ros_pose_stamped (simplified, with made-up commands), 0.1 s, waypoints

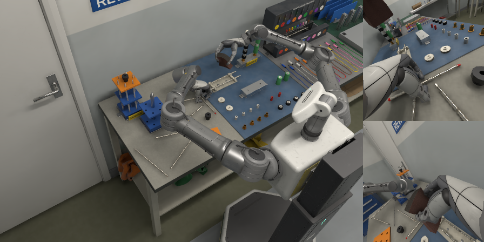R 680 -74 219, -42 73 -55, 87 50 0, 36, tips 13 20 135, 25 73 136, 7 71 136, -11 78 132. L 657 45 2, -21 0 -98, 1 100 0, 9, tips 17 -33 121, 18 -68 123, 7 -47 80, -11 -43 71. Base. Camera -315 826 1362, 52 -34 -78, -54 -84 1
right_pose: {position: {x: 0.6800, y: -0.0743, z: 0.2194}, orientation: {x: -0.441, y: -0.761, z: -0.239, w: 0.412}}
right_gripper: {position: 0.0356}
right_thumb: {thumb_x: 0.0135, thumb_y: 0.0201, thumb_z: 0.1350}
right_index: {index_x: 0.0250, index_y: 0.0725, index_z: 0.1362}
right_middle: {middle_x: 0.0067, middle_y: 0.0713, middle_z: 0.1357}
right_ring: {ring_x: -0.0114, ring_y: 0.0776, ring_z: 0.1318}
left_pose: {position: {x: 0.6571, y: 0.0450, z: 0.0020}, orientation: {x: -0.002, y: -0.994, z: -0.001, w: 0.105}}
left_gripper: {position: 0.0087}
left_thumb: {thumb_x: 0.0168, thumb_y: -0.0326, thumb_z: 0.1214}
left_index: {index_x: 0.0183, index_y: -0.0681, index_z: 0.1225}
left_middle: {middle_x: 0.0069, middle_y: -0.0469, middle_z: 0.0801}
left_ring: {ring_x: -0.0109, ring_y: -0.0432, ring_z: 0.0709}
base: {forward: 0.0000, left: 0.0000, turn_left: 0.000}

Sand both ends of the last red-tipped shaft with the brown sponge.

right_pose: {position: {x: 0.6812, y: -0.0740, z: 0.2184}, orientation: {x: -0.441, y: -0.761, z: -0.238, w: 0.412}}
right_gripper: {position: 0.0206}
right_thumb: {thumb_x: 0.0147, thumb_y: 0.0282, thumb_z: 0.1347}
right_index: {index_x: 0.0246, index_y: 0.0694, index_z: 0.1352}
right_middle: {middle_x: 0.0066, middle_y: 0.0678, middle_z: 0.1346}
right_ring: {ring_x: -0.0118, ring_y: 0.0757, ring_z: 0.1314}
left_pose: {position: {x: 0.6572, y: 0.0459, z: -0.0025}, orientation: {x: 0.001, y: -0.994, z: 0.000, w: 0.105}}
left_gripper: {position: 0.0011}
left_thumb: {thumb_x: 0.0168, thumb_y: -0.0401, thumb_z: 0.1199}
left_index: {index_x: 0.0188, index_y: -0.0611, index_z: 0.1204}
left_middle: {middle_x: 0.0069, middle_y: -0.0469, middle_z: 0.0771}
left_ring: {ring_x: -0.0110, ring_y: -0.0437, ring_z: 0.0684}
base: {forward: -0.0001, left: 0.0000, turn_left: 0.000}
